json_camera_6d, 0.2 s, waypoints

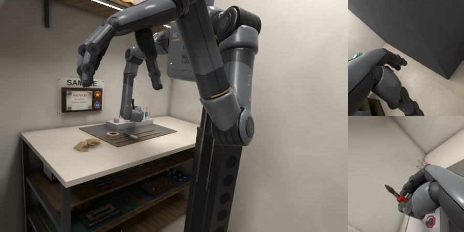R -308 -49 1379, -79 -11 60, 61 -9 79, 11, tips 17 33 123, 25 61 124, 6 60 124, -13 42 56. L -83 -60 341, -11 97 20, 89 1 46, 96, tips 17 13 122, 29 -106 123, 6 -107 125, -18 -107 121. Base. Camera 402, 11 -97 -20
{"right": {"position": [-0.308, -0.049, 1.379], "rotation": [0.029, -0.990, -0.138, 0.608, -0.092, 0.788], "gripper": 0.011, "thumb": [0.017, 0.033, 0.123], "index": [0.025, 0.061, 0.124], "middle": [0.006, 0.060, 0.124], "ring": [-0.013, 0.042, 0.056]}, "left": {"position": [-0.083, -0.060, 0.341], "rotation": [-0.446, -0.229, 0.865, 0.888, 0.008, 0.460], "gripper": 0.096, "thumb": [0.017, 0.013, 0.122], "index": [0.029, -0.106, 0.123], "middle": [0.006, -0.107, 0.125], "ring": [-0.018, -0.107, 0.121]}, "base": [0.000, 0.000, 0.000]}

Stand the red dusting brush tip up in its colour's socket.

{"right": {"position": [-0.307, -0.041, 1.379], "rotation": [-0.020, -0.986, -0.164, 0.631, -0.140, 0.763], "gripper": 0.000, "thumb": [0.018, 0.045, 0.120], "index": [0.024, 0.054, 0.122], "middle": [0.006, 0.053, 0.122], "ring": [-0.013, 0.042, 0.056]}, "left": {"position": [-0.083, -0.059, 0.340], "rotation": [-0.444, -0.225, 0.867, 0.890, 0.003, 0.456], "gripper": 0.096, "thumb": [0.017, 0.013, 0.122], "index": [0.029, -0.106, 0.124], "middle": [0.006, -0.107, 0.125], "ring": [-0.018, -0.107, 0.121]}, "base": [0.000, 0.000, 0.000]}
